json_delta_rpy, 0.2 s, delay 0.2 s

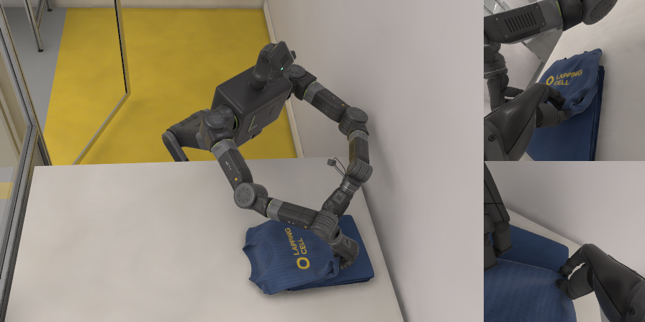R 730 -206 896, -2 -3 -100, 80 61 -3, 3, tips 16 29 124, 22 47 125, 7 47 125, -13 47 122, -28 49 109. L 584 -118 897, 0 -6 -100, -9 99 -6, 1, tips 13 -47 124, 21 -64 125, 4 -63 125, -13 -57 122, -28 -59 109. Base. Camera 1080 -1177 2465, -43 49 -76, 68 73 8

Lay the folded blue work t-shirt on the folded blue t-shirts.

{"right": {"position": {"x": 1.4, "y": 2.0, "z": -0.7}, "rotation": {"roll": -0.1, "pitch": 0.1, "yaw": 0.0}, "grip": 0.00}, "left": {"position": {"x": 1.4, "y": 2.0, "z": -0.7}, "rotation": {"roll": -0.1, "pitch": 0.1, "yaw": 0.0}, "grip": 0.00}, "base": {"forward": 0.3, "left": 0.4, "turn_left": 0.0}}
